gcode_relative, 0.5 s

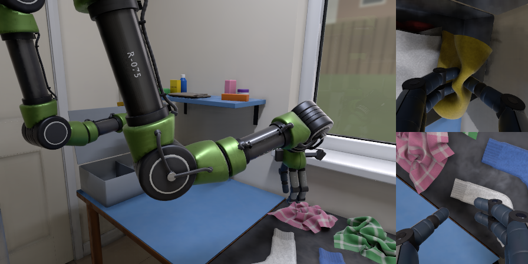R 526 -370 152, 9 0 -100, -70 -71 -6, 36, tips 0 -27 145, 12 25 147, -12 26 147. L 660 285 156, 62 0 -79, 79 -5 62, 4, tips 0 10 142, 12 -11 145, -12 -12 145. Base. Camera -126 -588 467, 74 64 -22, 65 -76 1

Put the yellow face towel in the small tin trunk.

T1 G91 G1 X0.0 Y0.0 Z0.0 A0.0 B0.0 C0.0 S35.8
T2 G91 G1 X-32.6 Y-0.2 Z-29.7 A-0.1 B4.9 C0.2 S0.0
T2 M100 (middle) 0.0 1.0 -0.1
